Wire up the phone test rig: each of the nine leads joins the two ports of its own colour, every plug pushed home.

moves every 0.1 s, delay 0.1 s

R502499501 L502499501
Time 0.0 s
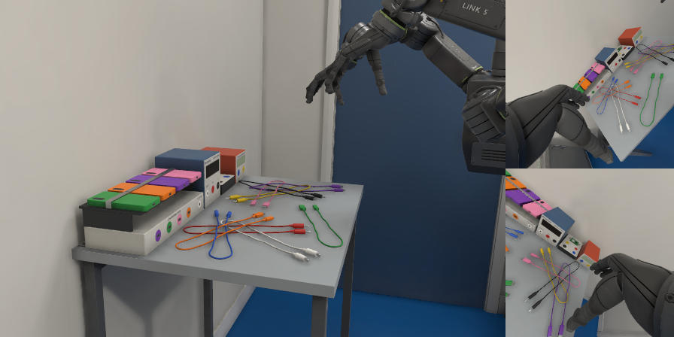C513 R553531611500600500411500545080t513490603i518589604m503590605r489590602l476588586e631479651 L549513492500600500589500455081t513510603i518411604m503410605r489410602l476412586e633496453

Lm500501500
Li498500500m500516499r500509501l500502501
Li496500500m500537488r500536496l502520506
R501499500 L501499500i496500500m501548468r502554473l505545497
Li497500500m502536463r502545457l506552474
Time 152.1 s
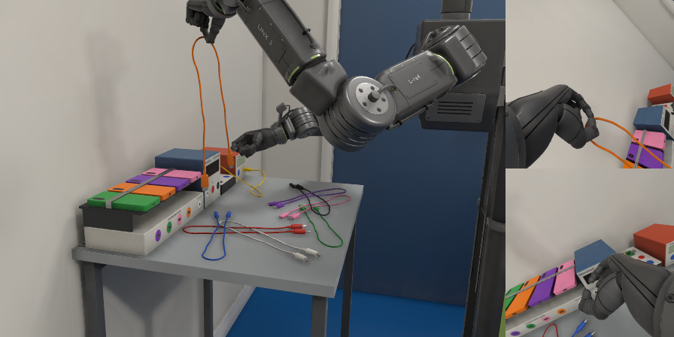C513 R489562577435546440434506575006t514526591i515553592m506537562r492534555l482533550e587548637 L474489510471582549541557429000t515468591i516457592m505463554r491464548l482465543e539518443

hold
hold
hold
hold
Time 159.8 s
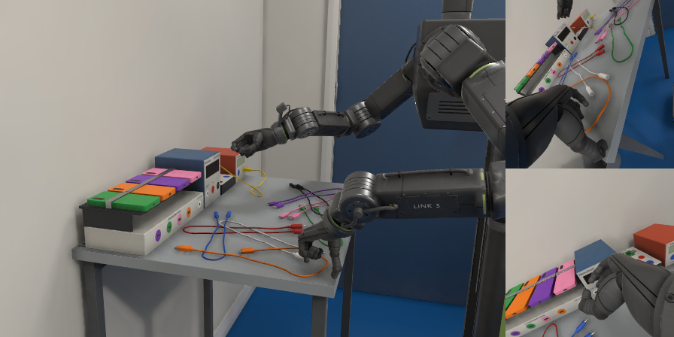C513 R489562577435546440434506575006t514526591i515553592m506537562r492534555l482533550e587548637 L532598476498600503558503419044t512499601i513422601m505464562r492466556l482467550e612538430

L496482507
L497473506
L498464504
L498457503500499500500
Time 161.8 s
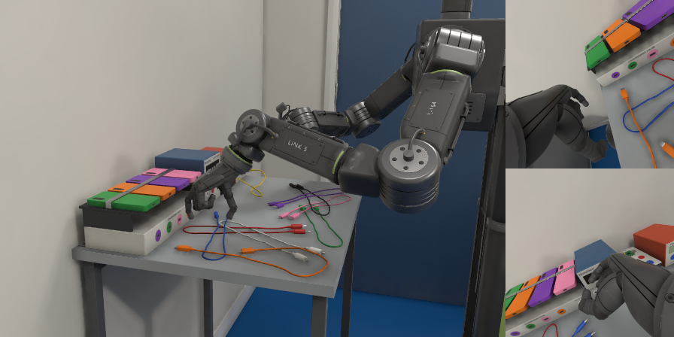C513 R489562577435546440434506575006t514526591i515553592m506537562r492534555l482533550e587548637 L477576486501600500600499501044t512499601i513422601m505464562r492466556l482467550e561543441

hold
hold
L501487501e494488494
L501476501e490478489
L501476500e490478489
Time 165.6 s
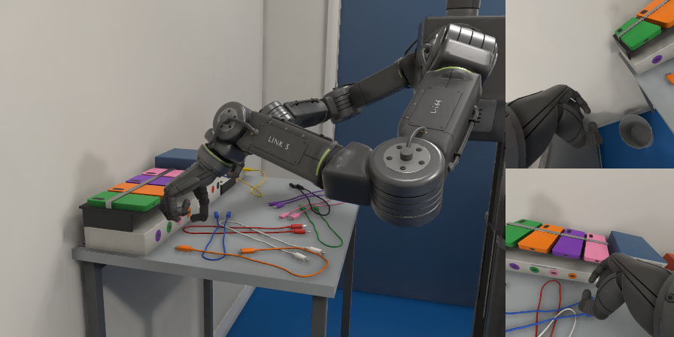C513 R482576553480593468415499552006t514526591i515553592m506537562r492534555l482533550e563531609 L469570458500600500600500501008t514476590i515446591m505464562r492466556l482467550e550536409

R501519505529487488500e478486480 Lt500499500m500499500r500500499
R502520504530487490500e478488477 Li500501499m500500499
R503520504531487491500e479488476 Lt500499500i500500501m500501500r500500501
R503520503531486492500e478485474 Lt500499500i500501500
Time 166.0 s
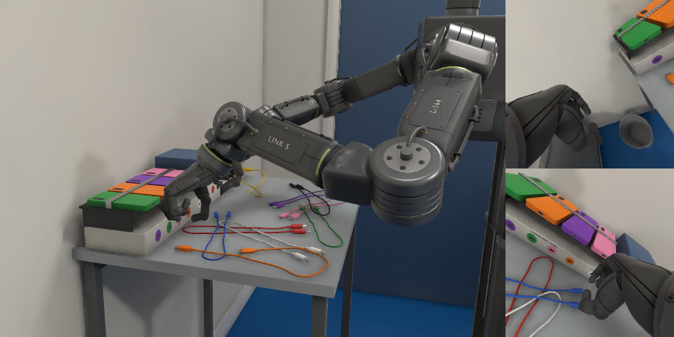C513 R482583555496600499407497537006t514526591i515553592m506537562r492534555l482533550e556527602 L469570458500600500600500501008t514476590i515448591m505463562r492466555l483467550e550536409

R503520504531486493500e476480471 Lt500497499i500503499m500500499r500500499l500500499
R502519504530486493500e479483470 Lt500499500i500500499m500500501r500499500l500500501
R502517505527488494500e484491471 Lt500499500i500499500r500499500
R502515504523490495500 Lm500500501r500500501l500500501
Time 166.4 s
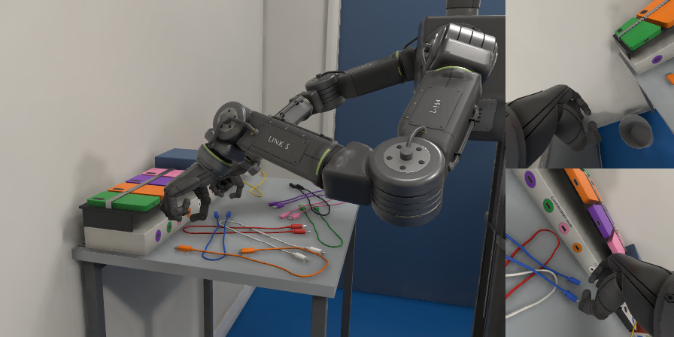C513 R483591558502592538402495518006t514526591i515553592m506537562r492534555l482533550e549522593 L469570457500600500600500501006t514475590i515448591m505464562r492466555l482467550e550536409

R502511503516493496500
R502507502511495497500
R502503501
hold
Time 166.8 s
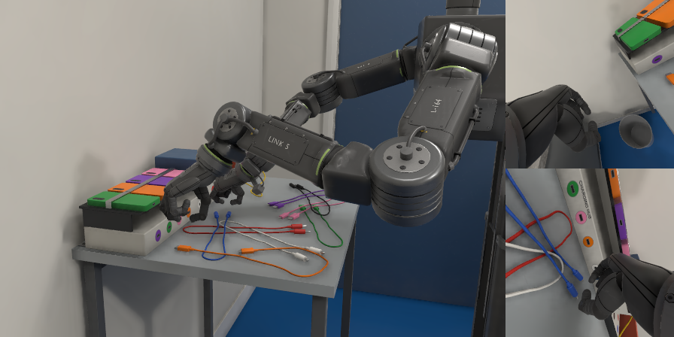C513 R483594559503585552401497511006t514526591i515553592m506537562r492534555l482533550e548522588 L469570458500600500600500501006t514474590i515448591m505464562r492466556l482467550e550536409

hold
hold
R502507497
R502515494
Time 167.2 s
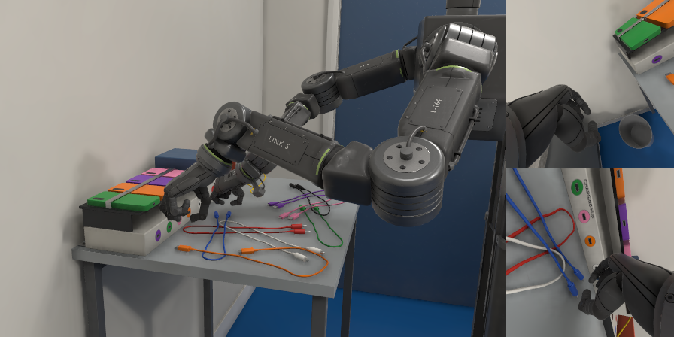C513 R484595559503585553401497510006t514526591i515553592m506537562r492534555l482533550e548523588 L469570458500600500600500501006t514474590i515448591m505464562r492466556l482467550e550536409

R502521494
R502521495
R502518497
R501512499
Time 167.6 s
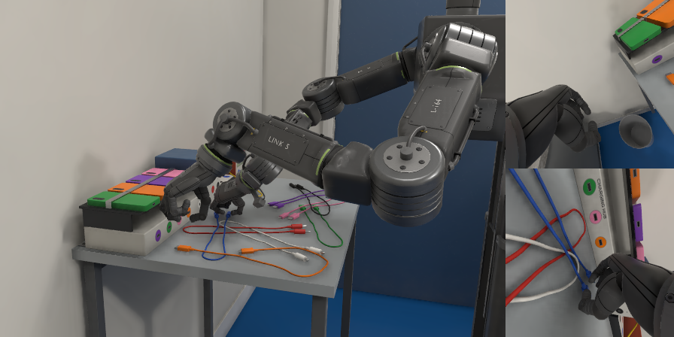C513 R484601557503585553401497511006t514526591i515553592m506537562r492534555l482533550e548527584 L469570457500600500600500501006t514474590i515448591m505464562r492466556l482467550e550536409

R501507500
hold
R501502502500500500500
Rt501501500i500498500
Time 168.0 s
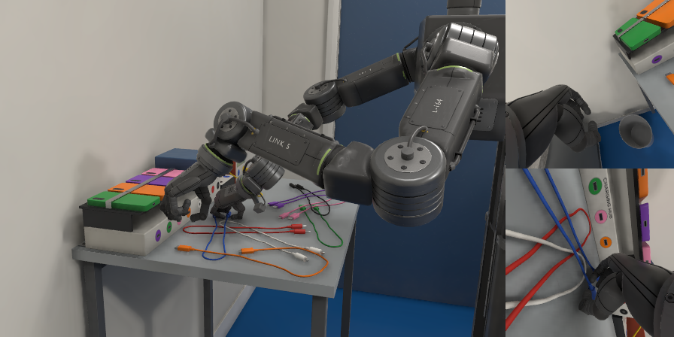C513 R484603557503585553401497510006t514526590i515552591m506537562r492534555l482533550e548528583 L469569457500600500600500501006t514474590i515448591m505464562r492466556l482467550e550536409

Rt501503500i501495500
hold
Rt501503501
Rt500503501i500496501
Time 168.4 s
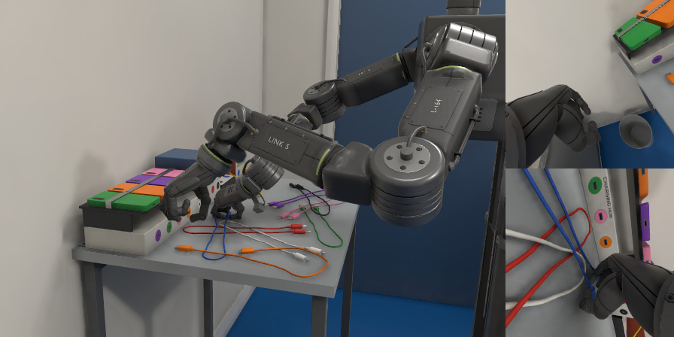C513 R484603557503585553401496510001t514529590i516549591m506537562r492534555l482533550e548528583 L469570458500600500600500501006t514474590i515448591m505464562r492466556l482467550e550536409

Ri500496501
Rt500503500i500496500
Rt501499500i500499500
Rt501502498i500498498m500500499r500500499
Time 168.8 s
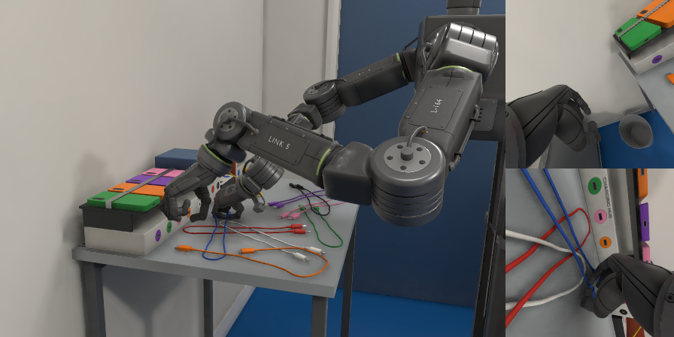C513 R483603557503585553401496510000t514530591i516547591m506537562r492534555l482533550e548528583 L469570457500600500600500501006t514474590i515448591m505464562r492466556l482467550e550536409

Rt502503498i501496498m500500497r500500497l501500498
Rt501503498
Rt501503499m500500497
Rm500500497r500500498l500500498
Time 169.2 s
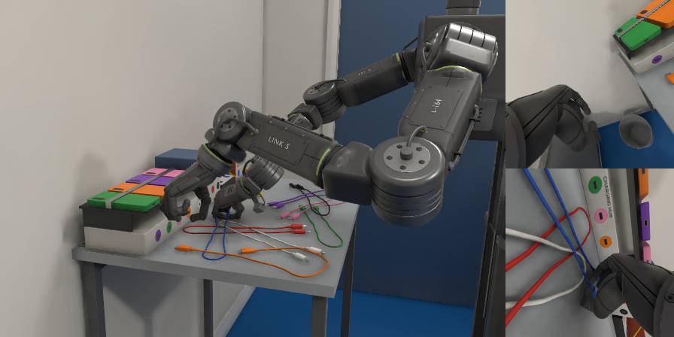C513 R484603557503585553401496511000t514531590i516546590m506537558r492534552l482533548e548528583 L469569458500600500600500501006t514474590i515448591m505464562r492466556l482467550e550536409

Rr500500498
hold
Rm500500497r500500498l500500498
hold
L502499504500501501500
L502500510500502502500e496497500
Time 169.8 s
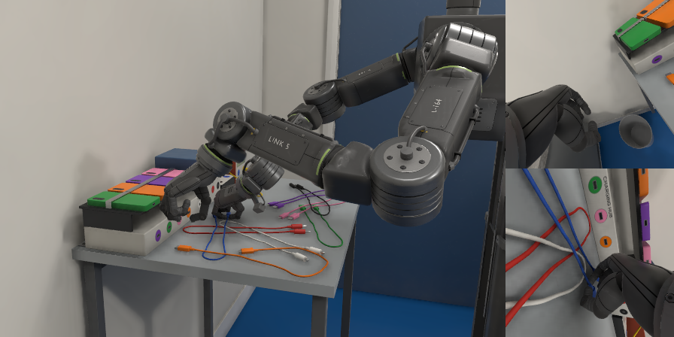C513 R484603557503585553401496511000t514531590i516546590m506537554r492534550l482533545e548528583 L469569458500600500600500501006t514474590i515448591m505464562r492466556l482467550e550536409

R502498500r500501499l500501499 L504502523501504503500e494499503
R502495500 L506503539501507505500
R502487503500499500500 L509505555502511508500
R504475509500496500500t500502499i500498499r500501500e497480519 L511506566502513510500
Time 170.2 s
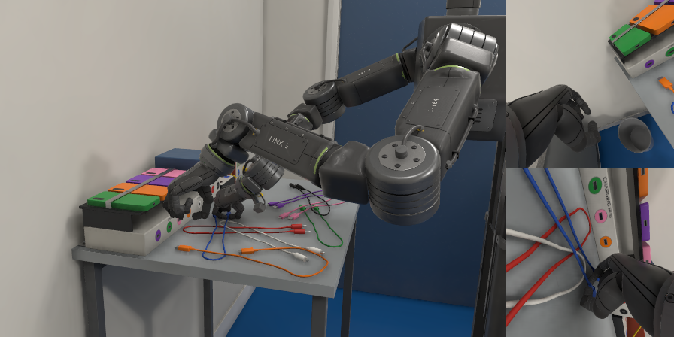C513 R484601557503585553401497510000t515531590i516545591m506537554r492535549l482534544e548528584 L470571468495600501600505494006t514474590i515448591m505464562r492466556l482467550e548538412

R507463521500490498500t500502500i500498500m500500501l500500501 L512507572503514511500
R511453536501482497500m500500502r500500501 L512506575503514511500
R515449548501476496500 L512507576503515511500
R518448556501472496500t501503499i501497499r500500501l501500501 L512507576502515511500
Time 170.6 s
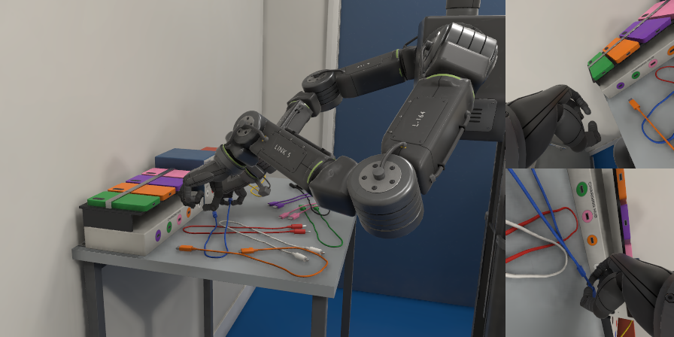C513 R486588566495584553400499493000t514531590i516546592m506537556r492535550l482534545e551516601 L473573493483598506596517478006t514474590i515448591m505464562r492466556l482467550e545548423

R520453561501471495500t501504498i501496498e543452573 L512507575503515512500e493522541
R521461564501470495500l501500500e552456566 L512507574503515512500
R522472568501470495500t500505498i500496498m500500499r500500499l500500499e556462557 L512507574503515512500
R523482572502470496500e560469549 L511507574503515511500
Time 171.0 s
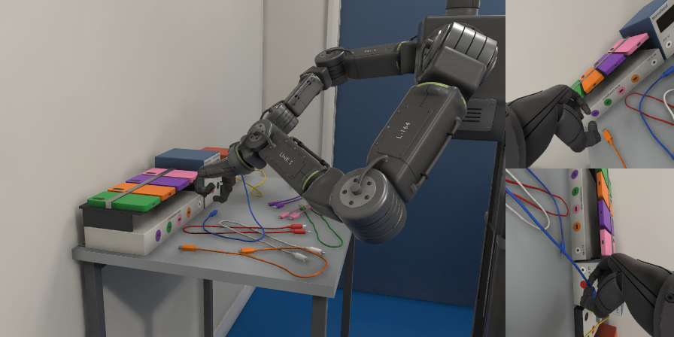C513 R492574587482584551409505460000t515531590i516545592m506537556r492535550l482534545e567501624 L476576518472595513588531463006t514474590i515448591m505464562r492466556l482467550e543554438

R523493574502470496500m500500498r500501498e559477540 L511508574503514511500
R523502575502470496500t501504498l500501499e553484530 L511507574503514511500
R520508565502474497500e538491519 L510508565502513510500
R515510547501481499500e522495510 L508506549502510508500
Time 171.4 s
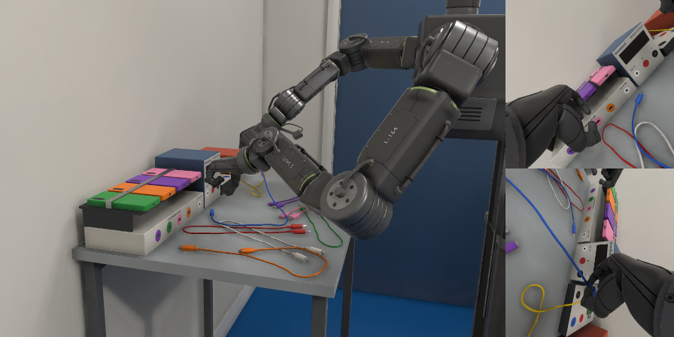C513 R499574612470585544428510432000t514531590i516545592m506537554r492536548l482535544e585495635 L479578543463591520576542450006t514474590i515448591m505464562r492466556l482467550e542559453

R509510531501486499500e508494503 L505504533502507506500
R507510521502489499500e497489498 L504503524502506504500
R507511517502490499500t500502499i500497498m500500501r500499501l500499501e489484494 L503503521501505504500
R505511518502491500500m500500502e496498498 L504502522501505503500
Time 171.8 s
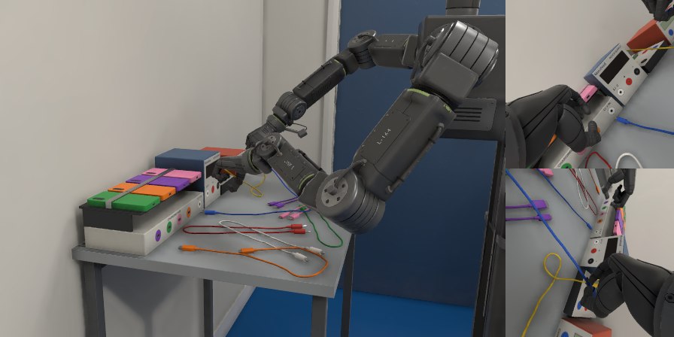C513 R502578620465584540438511422000t514531590i516545592m506537554r492536548l482535544e587492636 L481579553460588524570547446006t514474590i515448591m505464562r492466556l482467550e542560460

R505513523502491500500r500499502l500499502 L504502525501505504500
R508521530503487499500m500500502 L506503535501507506500
R512529537502482498500 L507505546502509507500
R512533541502479498500 L508506556502511508500
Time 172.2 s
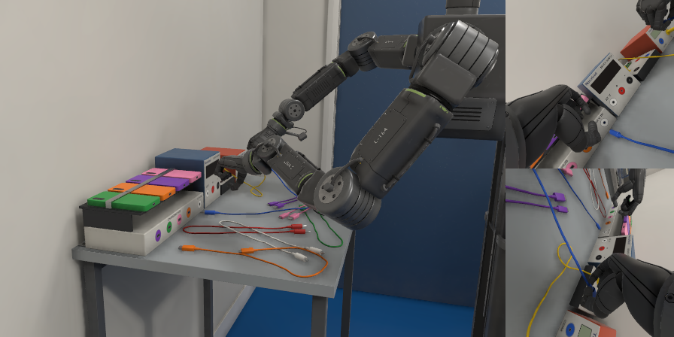C513 R503585630461584538450515414000t514531590i516545592m506537557r492535550l482534546e592503638 L482581566456585529562552441006t514474590i515448591m505464562r492466556l482467550e542560469

R509532540502480499500t501504499 L509507563502513509500
R502525532502484501500i501496498m500500499l501500499 L509506562502513510500e501491550
R496517521501489501500t501504498r500500499 L509506556502512509500e499487546
R492509512501493501500 L507504543502509507500e497486537
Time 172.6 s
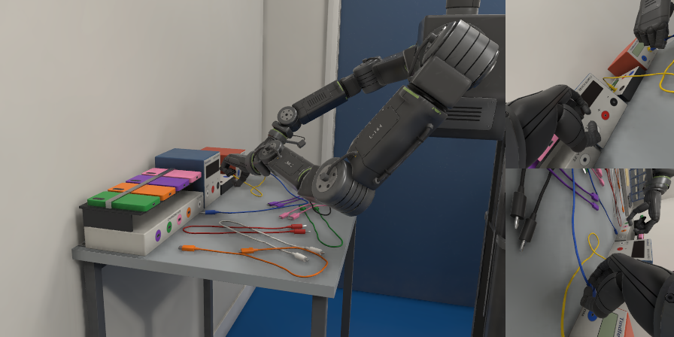C513 R505594641455584531467517407000t515531590i516545592m506537556r492535550l482534545e592516636 L484583585453581536549558435006t514474590i515448591m505464562r492466556l482467550e543557485

R492503506t500502499i500497499 L505502530502507505500e497487527
R494500502 L503501517e498491517
Rm500500501r500500501l500500501
hold
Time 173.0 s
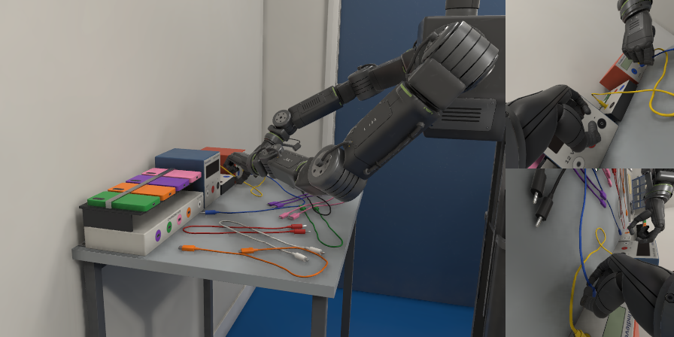C513 R502596644454584529471517406000t514531590i516545592m506537556r492535550l482534545e589518634 L486584595451577541541561432006t514474590i515448591m505464562r492466556l482467550e542554491

hold
hold
hold
hold
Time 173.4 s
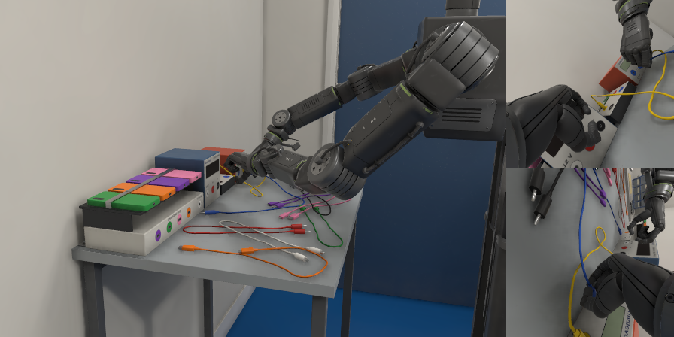C513 R502596644454584529471517406000t514531590i516545592m506537557r492535550l482534546e589518634 L486584596451577541541562432006t514474590i515448591m505464562r492466556l482467550e542554492

R501498498 L501499498
R501498497 L500498497
hold
hold
L501499498
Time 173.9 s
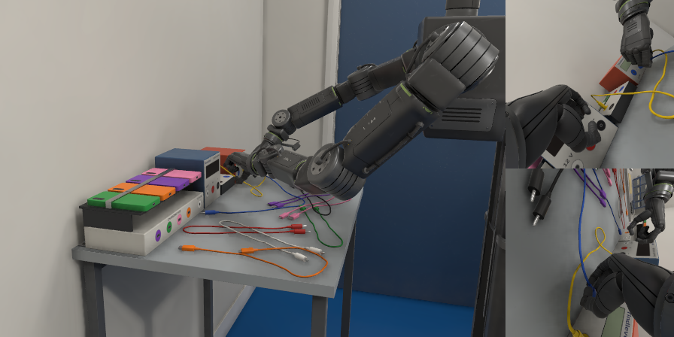C513 R502596644454584529471517406000t514531590i516545592m506537557r492535550l482534546e589518634 L486584595451577541541561432006t514474590i515448591m505464562r492466556l482467550e542554491

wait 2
R499499499501499501500
R497500500
R495501500501498502500
R495501501501497503500
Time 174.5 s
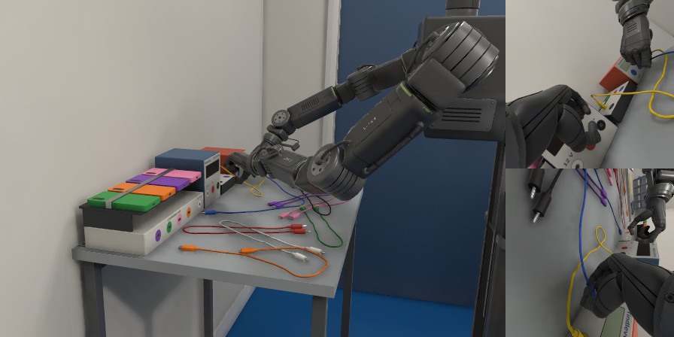C513 R501596644452583529472517406000t514531590i516545592m506537557r492535550l482534546e588519633 L486584595451577541541561432006t514474590i515448591m505464562r492466556l482467550e542554491

R495501501
R496500501
R496500500
R497499499
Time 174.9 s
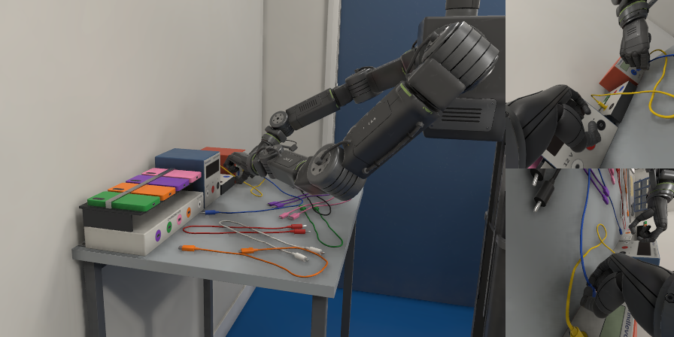C513 R499597645450582529474517405000t514531590i516545592m506537557r492535550l482534546e586520632 L486584595451577541541561432006t514474590i515448591m505464562r492466556l482467550e542554491

R497498500
R497498500
R497498500
R497499500
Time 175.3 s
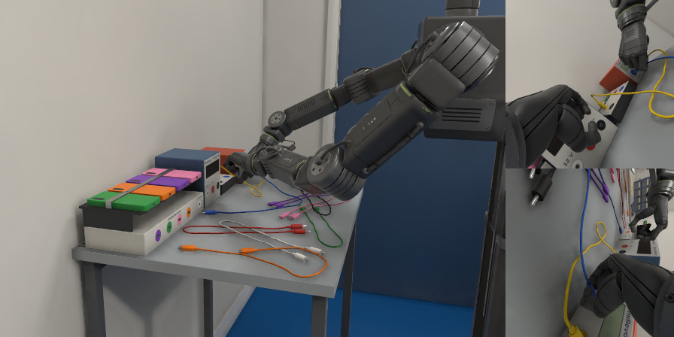C513 R498597645450582529474517405000t515531590i516545592m506537557r492535550l482534546e585521631 L486584595451577541541561432006t514474590i515448591m505464562r492466556l482467550e542554491

R497499500
R497499500
hold
hold
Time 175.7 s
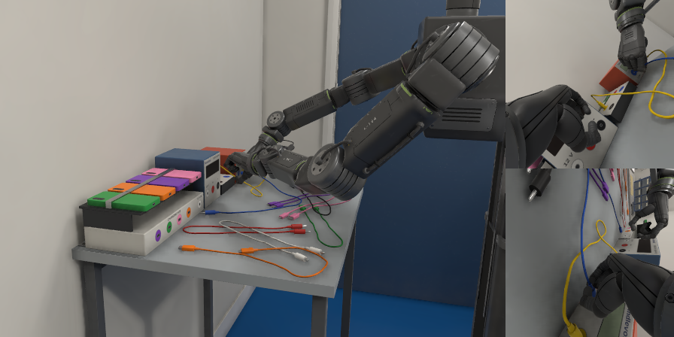C513 R497597645450582529474517405000t515531590i516545592m506537557r492535550l482534546e583521630 L486584595451577541541562432006t514474590i515448591m505464562r492466556l482467550e542554491

Rt500503499i501497498
R500498499t500504499i501496498
Rm500500499r499500499l500500499
Rm500500498r499501498l500501499
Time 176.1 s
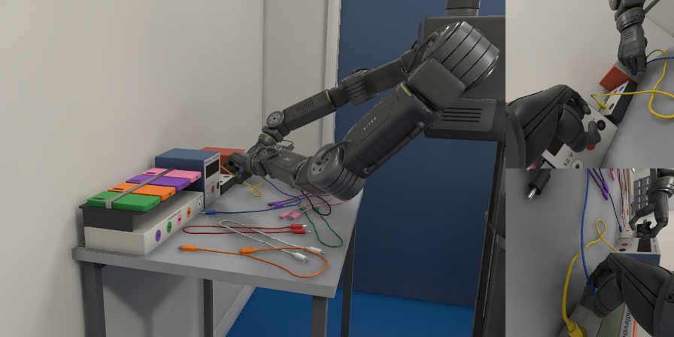C513 R497597646450582529474517405000t515533590i516543591m506537556r492535550l482534545e583521630 L486584595451577541541561432006t514474590i515448591m505464562r492466556l482467550e542554491

Rt500503499
R499498499t500502499
R497498500m500500501r500500501
R495498501l500499501
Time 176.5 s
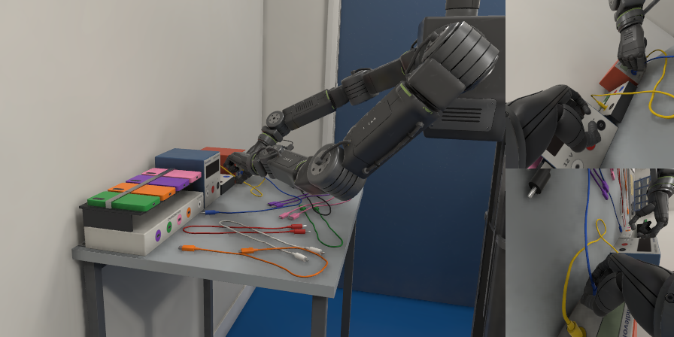C513 R496597646450582529474517405000t516533590i516543591m506537555r491536549l482535545e583522630 L486584595451577541541562432006t514474590i515448591m505464562r492466556l482467550e542554491

R495499502t499502499i500498499
R494500502t499503499i500497499
R495500500m500500499r500500499l501501499
R496498499t500504498i501496498m500501498r500500498
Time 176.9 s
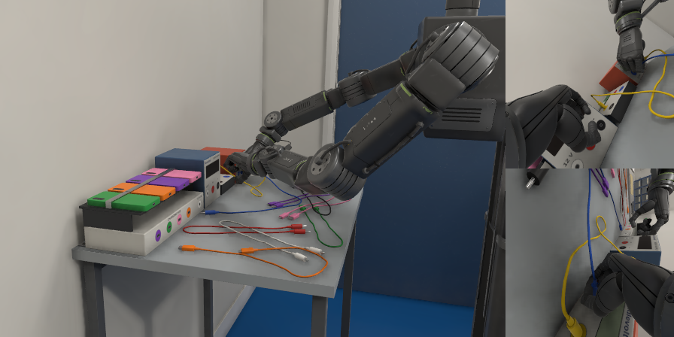C513 R494597647450582529474517405000t515533590i516543591m506537555r491535550l482534545e580523628 L485584595451577541541561432006t514474590i515448591m505464562r492466556l482467550e542554491

R497497498t500505498i501495497l501501498
Rm500501498r500501498l500500498
R499497498t500506498
R500497499l500500499
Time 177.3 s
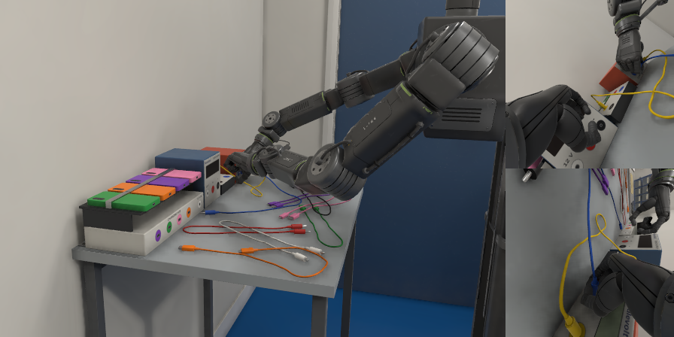C513 R494597647450582529474517405000t515533590i516542591m506538553r491536548l482535543e579523627 L486584595451577541541561432006t514474590i515448591m505464562r492466556l482467550e542554491

Rt500506497i501495497
hold
hold
R501498498
R502498498t500502499i500500499m500499502r500500501l500500501
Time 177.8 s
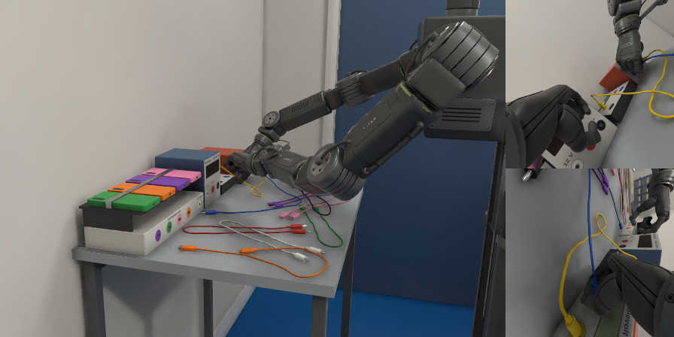C513 R494597647450582529474517405000t515534590i516542591m506538553r491536547l482535543e579523627 L486584595451577541541561432006t514474590i515448591m505464562r492466556l482467550e542554491

R502499499t499496500i499507500m500497505r500498505l501499504
R503499499t499493500i498510500m499499508l501498506
R503498498t500493500i499509500m499500507
R505495497t500495500i499507500m499501505r500500502
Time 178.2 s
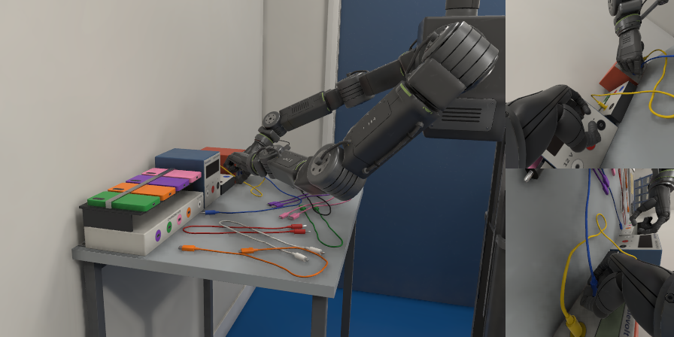C513 R494597647450582529474517405003t514528590i515551591m505536560r492534552l482533548e579523627 L485584595451577541541561433006t514474590i515448591m505464562r492466556l482467550e542554491

R511489494i500503500m500500502r500500502
R518482492i500501500m500500501l500500501
R524476489i500499500r500500502l500500501
R526474489l500500501
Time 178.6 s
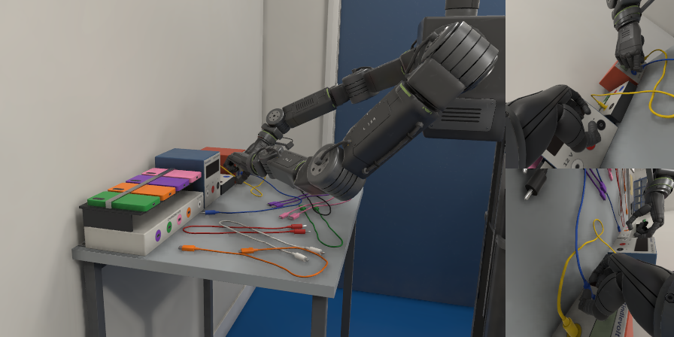C513 R500591645450581529473518405007t515526590i515554591m505536562r492534554l482533549e587518633 L486584595451577541541561432006t514474590i515448591m505464562r492466556l482467550e542554491

R523477490
R518482493
R511489495
hold
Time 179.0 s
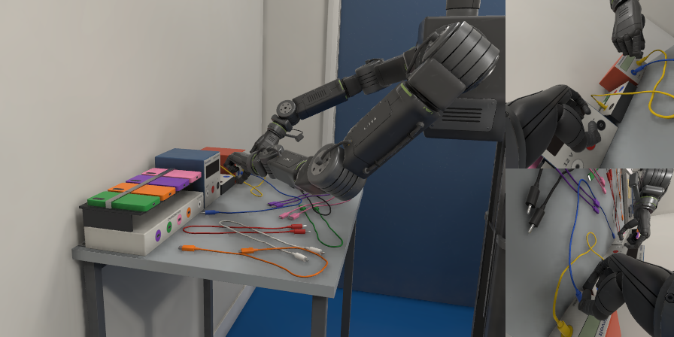C513 R505586643450582529474518405006t514526590i515553591m505536562r492534555l482533550e596513637 L486584595451577541541562433006t514474590i515448591m505464562r492466556l482467550e542554491

hold
hold
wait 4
R499495499499502499500
R497491500497506498500
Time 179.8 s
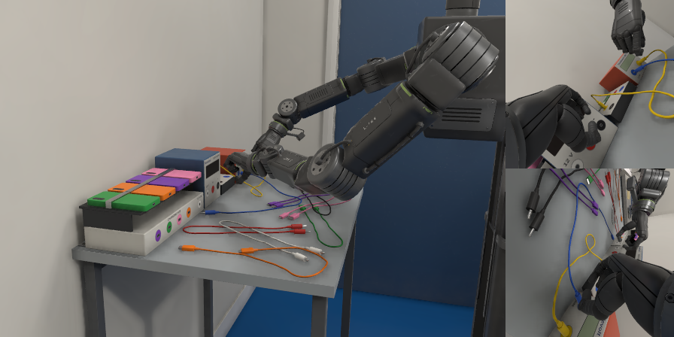C513 R505586643450582529473517405006t515526590i515553591m505536562r492534555l482533550e596513638 L486584595451577541541561432006t514474590i515448591m505464562r492466556l482467550e542554491

R493483502495514495500
R490476504492521492500
R487469506490526490500e483480499
R485465507488529489500
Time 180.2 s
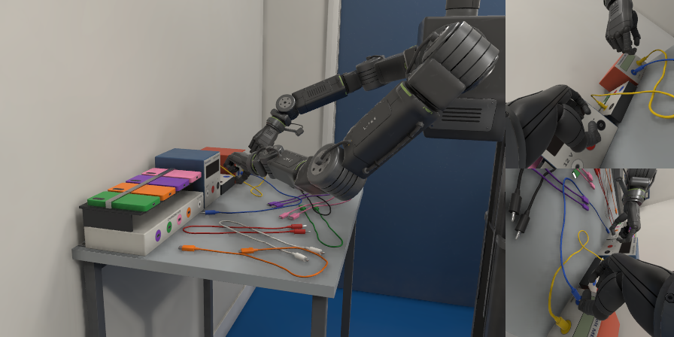C513 R503581644460587531459513410006t515526590i515553591m505536562r492534555l482533550e594509638 L486584595451577541541561433006t514474590i515448591m505464562r492466556l482467550e542554491

R484463508487531489500
R484463508486532490500
R484463508485532491500
R485463509484532493500
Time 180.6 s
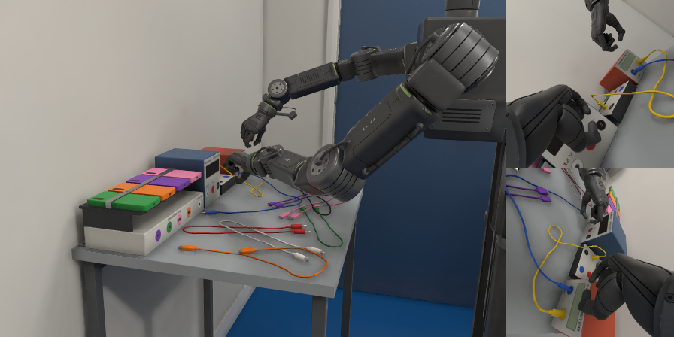C513 R498569647482595527431507428006t515526590i515553591m505536562r492534555l482533550e588502636 L486584595451577541541561433006t514474590i515448591m505464562r492466556l482467550e542554491

R485463509483532494500
R486464509483532495500
R487468508485529497500e486486493
R490472507487524498500
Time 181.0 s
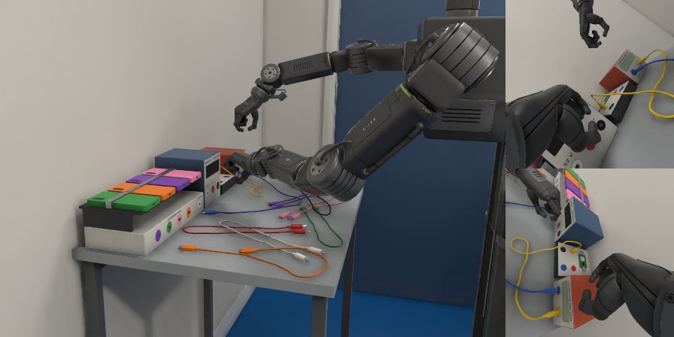C513 R493556650497600509408501461006t515526590i515553591m505536562r492534555l482533550e583497635 L485584595451577541541561432006t514474590i515448591m505464562r492466556l482467550e542554491

R493479505491518498500
R496486503494512499500
R498492500497507499500
hold
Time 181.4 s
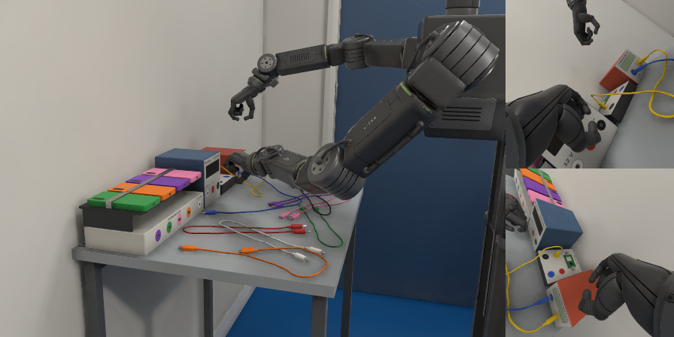C513 R491551652500600500403500477006t515526590i515553591m505536562r492534555l482533550e582495634 L486584595451577541541561433006t514474590i515448591m505464562r492466556l482467550e542554491

hold
hold
hold
R503505497504494502500 L499491503496502502500e486488502
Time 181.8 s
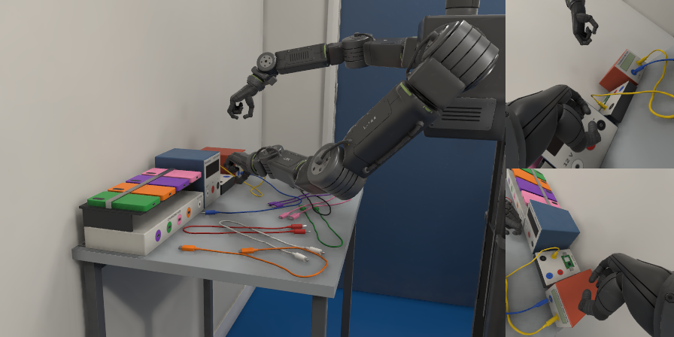C513 R491551652500600500403500478006t515526590i515553591m505536562r492534555l482533550e581494634 L486584595451577541541561432006t514474590i515448591m505464562r492466556l482467550e542554491

R506511494508488504500 L498481507491503503500e473474505
R510521491513481507500 L495469513484505505500e459454510
R514529489515476510500 L494462515479507505500e456439517
R518536487516473513500 L494465513480506505500e465440519
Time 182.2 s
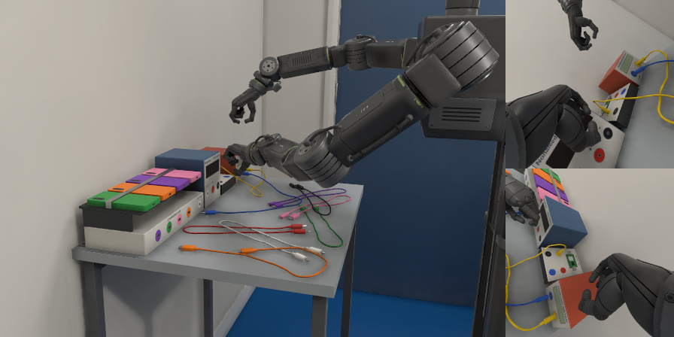C513 R493559650490599513410497456006t515526590i515553591m505536562r492534555l482533550e586497636 L484574600449581530533551420006t514474590i515448591m505464562r492466556l482467550e531542494

R519538486516473514500 L495473508485505504500e477452517
R520539486516473515500 L498484504491503502500
R520539486516472515500
R519540487516472515500
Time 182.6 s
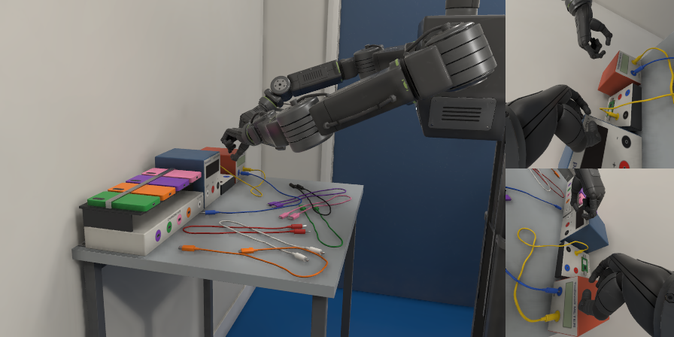C513 R499572646468591525430494429006t515526590i515553591m505536562r492534555l482533550e595505638 L483569601448582523529542414006t514474590i515448591m505464562r492466556l482467550e525530497

R517540489515472515500
R515539491513473516500
R512538493512474517500
R507534496509477516500
